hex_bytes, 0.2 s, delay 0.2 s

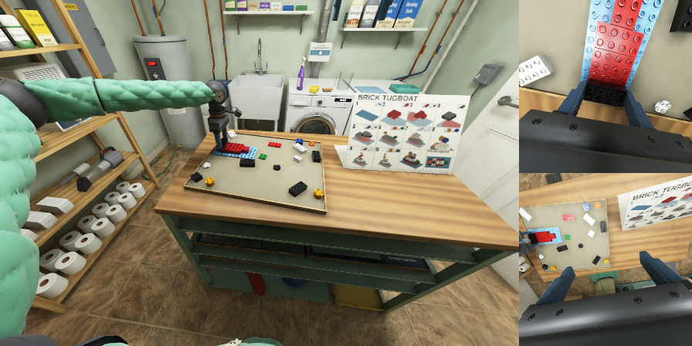R 264 -18 622, 0 100 0, 100 0 -8, 110. L -171 411 699, 0 100 0, -21 0 -98, 62. Camera 470, 0 65 76, 100 0 0

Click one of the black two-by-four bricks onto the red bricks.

8008018008008008000008017FF800800800800553
